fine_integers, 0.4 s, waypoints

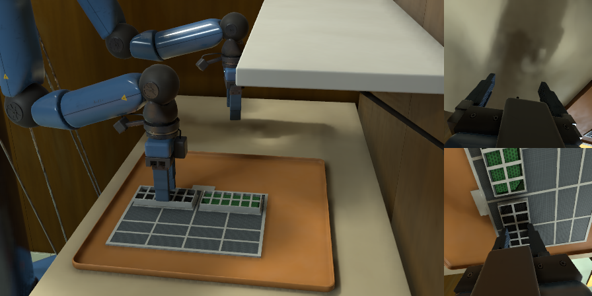R 374 -344 34, 0 0 -100, -20 -98 0, 41. L 549 55 58, 0 0 -100, 0 -100 0, 94. Base. Camera 428 -1269 546, 6 91 -42, 100 -7 0
37428,-34411,3427,31250,-3116,60,4075,54928,5501,5832,-31416,0,3,9400,0,0,0

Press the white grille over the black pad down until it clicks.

37400,-34488,1312,31260,-3111,48,4075,54950,5497,5829,-31415,0,3,9400,9,7,0
